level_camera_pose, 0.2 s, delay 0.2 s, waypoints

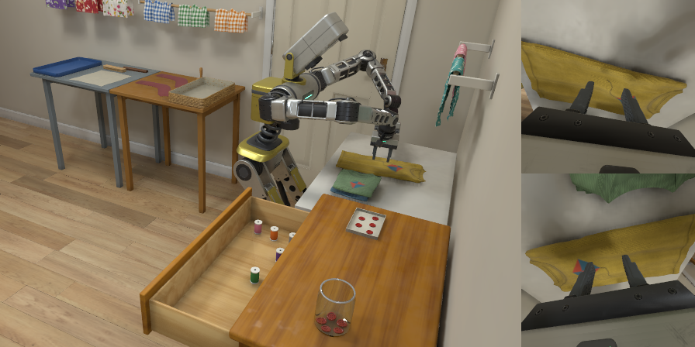R 571 806 1740, 8 97 23, -95 0 31, 50. L 611 805 1860, -7 97 -23, 95 0 -32, 50. Base. Camera 1644, 2 46 89, 100 -5 0
R643702685508597523405500531050 L653701715493597477595500468050 B500500500

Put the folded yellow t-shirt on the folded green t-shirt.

R642711684508597523405500531050 L653711714493597477595500468050
